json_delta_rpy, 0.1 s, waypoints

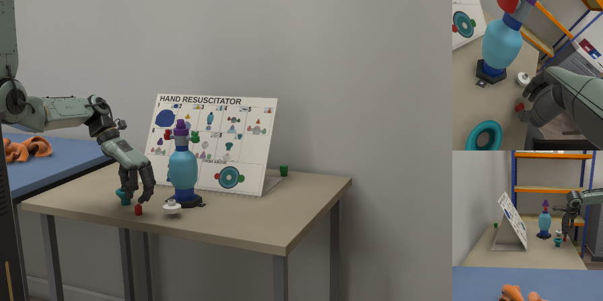R 367 -116 817, 0 0 -100, -17 -99 0, 33, tips 19 30 148, 31 82 150, 8 82 150, -13 48 80. Base. Camera -890 -992 1328, 87 42 -25, 42 -91 -4

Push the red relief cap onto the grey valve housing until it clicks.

{"arm": {"position": {"x": 0.3, "y": 0.0, "z": -30.4}, "rotation": {"roll": 0.2, "pitch": -0.1, "yaw": 0.1}, "thumb": {"thumb_x": 0.1, "thumb_y": -0.3, "thumb_z": 0.1}, "index": {"index_x": -0.3, "index_y": 0.0, "index_z": 0.0}, "middle": {"middle_x": 0.0, "middle_y": 0.2, "middle_z": 0.1}, "ring": {"ring_x": 0.0, "ring_y": 0.2, "ring_z": -0.2}}}
